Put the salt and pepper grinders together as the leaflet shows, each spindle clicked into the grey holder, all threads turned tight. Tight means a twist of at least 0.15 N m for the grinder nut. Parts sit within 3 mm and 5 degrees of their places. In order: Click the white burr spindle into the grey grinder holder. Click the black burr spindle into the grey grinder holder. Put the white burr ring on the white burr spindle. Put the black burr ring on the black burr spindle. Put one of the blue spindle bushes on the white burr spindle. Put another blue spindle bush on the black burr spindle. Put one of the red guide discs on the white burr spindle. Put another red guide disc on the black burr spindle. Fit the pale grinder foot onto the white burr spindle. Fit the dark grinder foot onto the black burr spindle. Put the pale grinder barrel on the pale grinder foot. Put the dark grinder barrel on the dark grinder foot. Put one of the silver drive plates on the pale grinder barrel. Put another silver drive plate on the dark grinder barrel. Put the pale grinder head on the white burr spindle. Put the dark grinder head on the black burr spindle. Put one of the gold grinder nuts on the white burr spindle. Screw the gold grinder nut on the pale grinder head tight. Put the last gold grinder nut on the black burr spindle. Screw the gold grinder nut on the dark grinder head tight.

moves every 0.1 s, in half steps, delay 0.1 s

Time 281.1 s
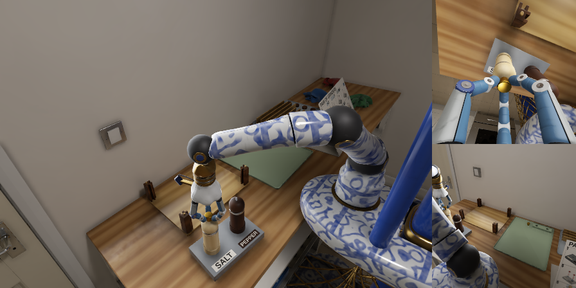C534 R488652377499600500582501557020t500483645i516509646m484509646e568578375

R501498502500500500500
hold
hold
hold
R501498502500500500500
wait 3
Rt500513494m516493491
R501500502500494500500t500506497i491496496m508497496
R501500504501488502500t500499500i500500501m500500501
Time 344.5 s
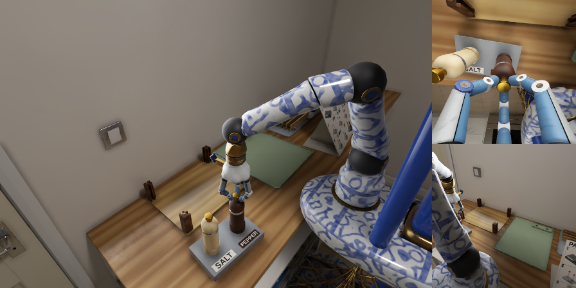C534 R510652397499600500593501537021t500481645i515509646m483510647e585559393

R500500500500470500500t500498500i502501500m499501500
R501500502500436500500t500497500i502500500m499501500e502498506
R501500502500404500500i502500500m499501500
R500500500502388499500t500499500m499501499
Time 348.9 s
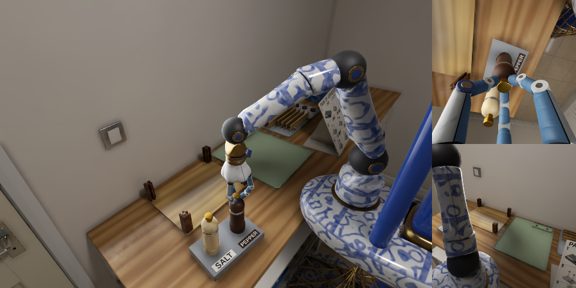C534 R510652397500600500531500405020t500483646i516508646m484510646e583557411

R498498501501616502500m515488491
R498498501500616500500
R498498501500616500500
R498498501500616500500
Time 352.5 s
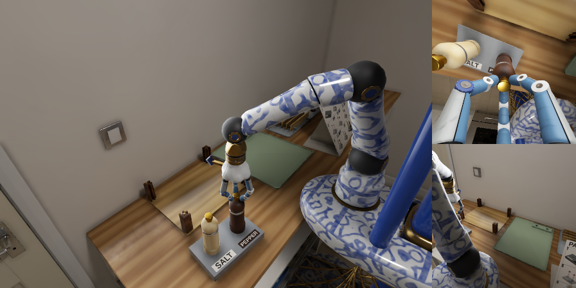C534 R510652397499600500582500558024t500481646i516509647m481510647e585559393

R500500500500388500500t500496500i503502500m497502500
R500500500502386499500
R500500500502384499500i504502500m498501500e497498512
R500500500499384498500i503502500m499501500
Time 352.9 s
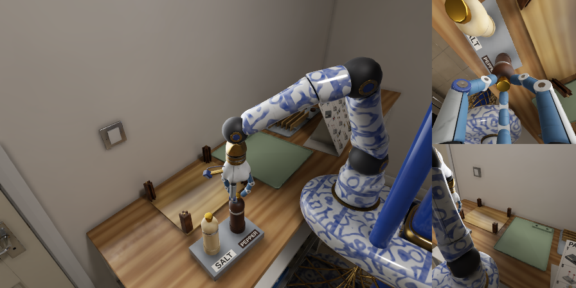C534 R510652397499600501506499600031t500477646i519511646m479512646e585558398

R500500500499384498500t500499500
R500500500500384500500
R500500500500384500500
R500500500502384499500
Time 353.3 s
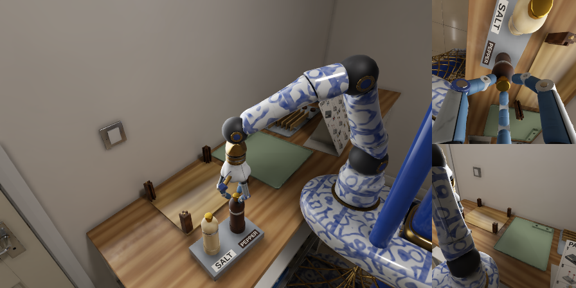C534 R510652397499600500437499578033t500476646i521512646m479512646e584557401

R500500500500384497500t500499500
R500500500499384498500
R500500500500384500500e499500508
R500498500500384500500
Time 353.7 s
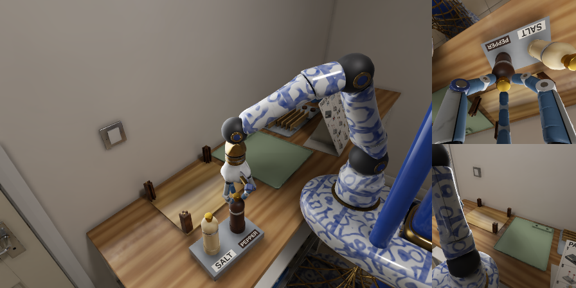C534 R510652397499600500400499495034t500475646i521512646m479512646e584557405

R502498499500384500500t500500501
R501500502500384500500
R501500502502384499500
R500500500502384499500
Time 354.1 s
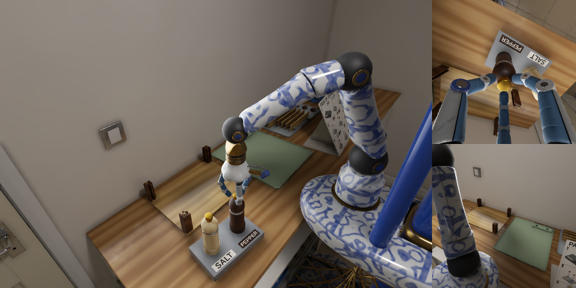C534 R510652397499600500437500422034t500475647i521512646m479512646e583557408

R500500500500384500500
R500500500499386498500
R500500500500384500500e498500507
R500500500500384500500
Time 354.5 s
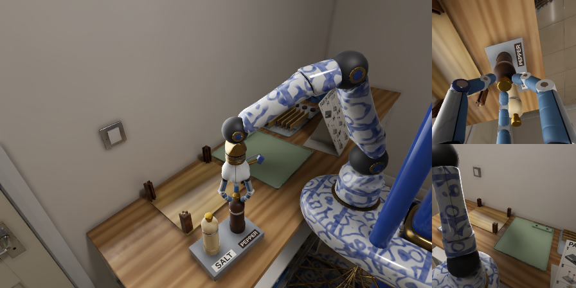C534 R510652397500600500505500400034t500475647i521512646m479512646e583557410

R502498499500384500500
R501498502500384500500
R501500502500384500500
R500500500500392500500
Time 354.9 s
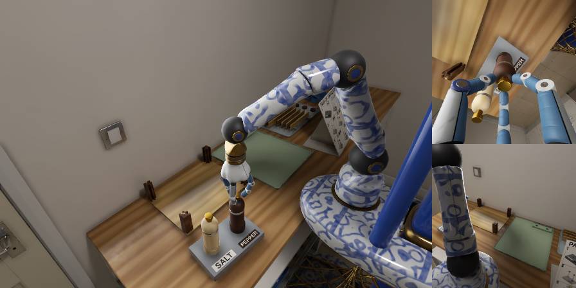C534 R510652397499600500584501445034t500475647i521512646m479512646e582557413

R500500500500430500500
hold
hold
hold
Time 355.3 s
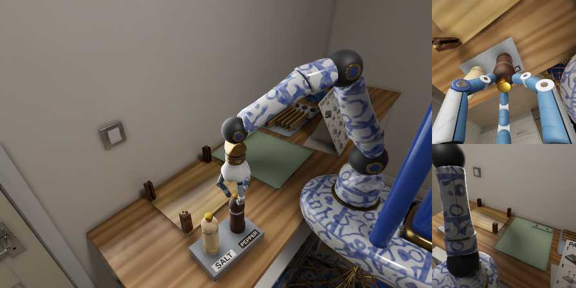C534 R510652397500600500596501474034t500475647i521512646m479512646e582557415

hold
hold
R502502499
hold
R500500500
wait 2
R500500500500502500500t500503500i498499500m502499500
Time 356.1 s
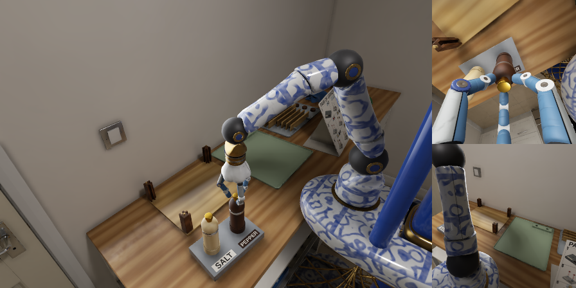C534 R510652397499600500596501473034t500475647i521512646m479512646e582557415

R500500500500506500500t500506500i496498500m504498500
R500500500500510500500
R501500502500514500500t500506500i496498500m504498500
R501500502500518500500i496498500m504498500
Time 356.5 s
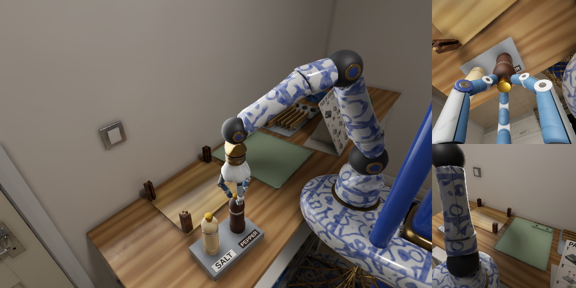C534 R510652397499600500595501469027t500480647i519511646m481511646e582557414

R500498500500528500500t500503499i497498499m503498499
R500500500500560500500t500507496i492495495m509495495
R500500500500594500500t500512494i486492492m514491492
R500500500500612500500t500513493i484491491m516490491
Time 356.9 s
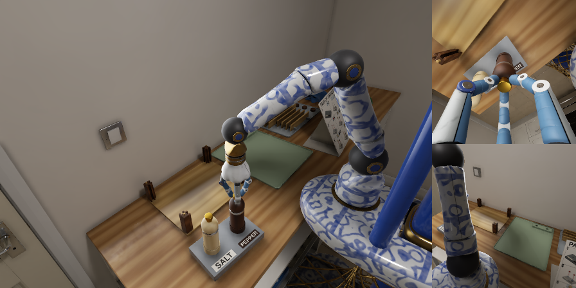C534 R510652397499600500579501439021t500482646i517509646m484510646e582557413

R500498500500616500500t500514493i482491490m516489490
R500498500500616500500e504498479
R500498500500616500500
R500498500500616500500m515489491
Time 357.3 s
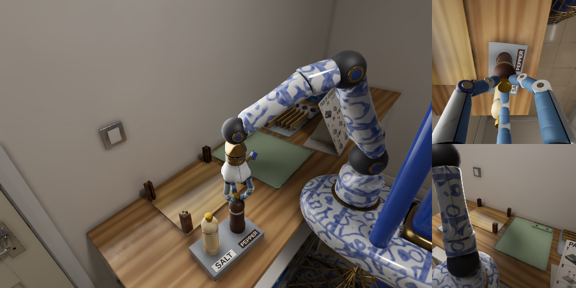C534 R510652397499600500519500402020t500483646i517509646m485510645e583557410

R500498500500616500500
R499498498500614500500
R499498498500614500500
R498498501500616500500
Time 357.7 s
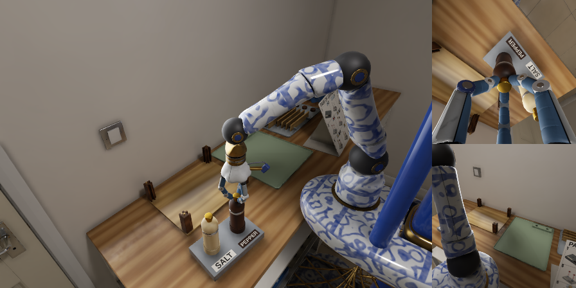C534 R510653397500600500432500426020t500483646i516508646m485509645e583557407

R498498501501616502500i482493490
R497498500501616502500
R497498500500616500500
R498498501498616501500
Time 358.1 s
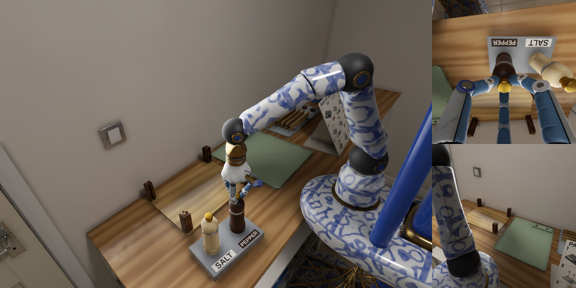C534 R510653396499600501400500490020t500483646i516509645m484509645e583557405

R498498501500616503500
R498498501501616502500e504502479
R497498502500616500500
R498498501500614500500
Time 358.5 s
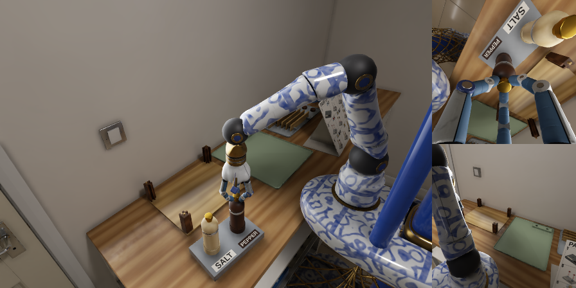C534 R510653396500600500434500575020t500483646i516509645m484509646e584558400

R500498503501616502500
R500498503501616502500
R500496503500616503500
R500496503500616503500
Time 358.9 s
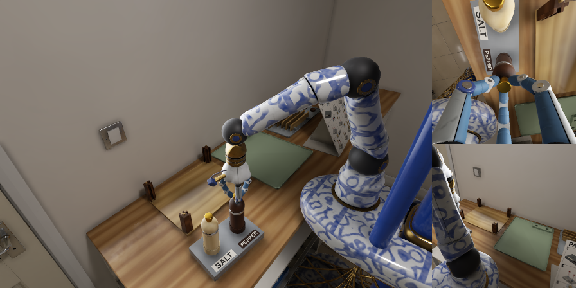C534 R510653396500600500500500600020t500483646i516509645m484509646e584558398

R500496503501616502500e502504476
R500496503500616500500
R500496503500606500500
R500496503501568502500
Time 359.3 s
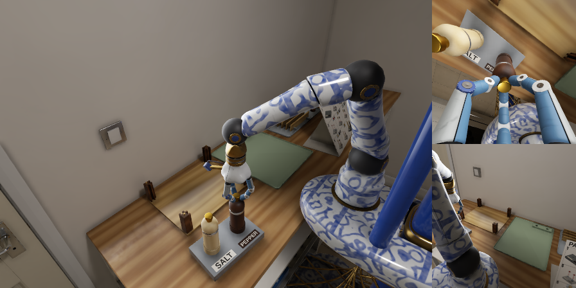C534 R510653396500600500574500567020t500483646i515509645m484509646e585559394

R500496503501528502500
hold
Ri484492491m517489490
R501496502500498500500t500510495i488494494m513492493
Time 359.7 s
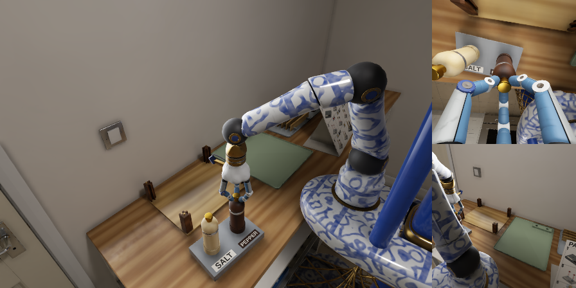C534 R510653396499600500591501541020t500483646i515509645m483509646e585559392

R501496502500494500500t500504498i496498498m505497498
R500496503500488500500t500499500i501500500m500501500
R500498503500482500500t500499500i501501500m499501500
R501498502500470500500t500498500i502501500m499501500
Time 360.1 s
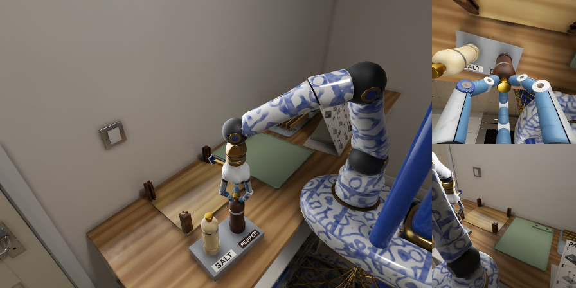C534 R510652397499600500589501546023t500481646i516510646m481509647e585559393

R501500502502438499500t500498500i502501500m499501500
R500500500502404499500t500497500i503501500m498502500
R500500500500388500500t500497500i502501500
R502500499499384498500t500497499m499501499
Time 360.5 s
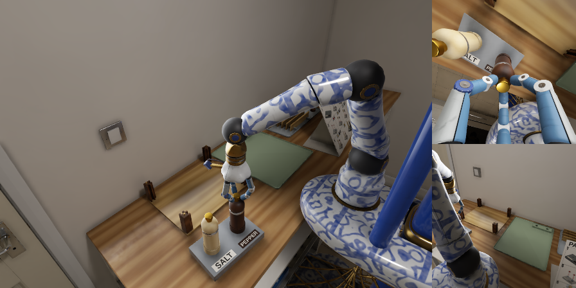C534 R510652397499600501563500577027t500479646i518511645m480511647e585558395

R502500499499384498500t500498500i502501501m499501500e498498514
R500500500500384500500i502501501
R500500500500384500500t500499501i502501501
R500500500502384499500
